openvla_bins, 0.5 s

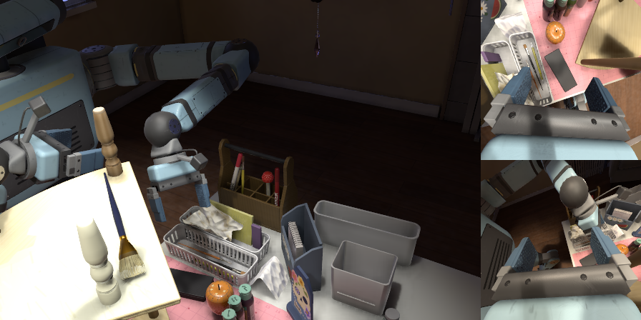R -302 -21 838, 61 -18 77, 77 38 -52, 94. L -123 104 946, 23 97 8, -83 24 -50, 94. Camera 807, -7 -83 -55

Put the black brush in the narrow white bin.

128 128 128 128 128 128 255 139 148 160 130 99 85 255
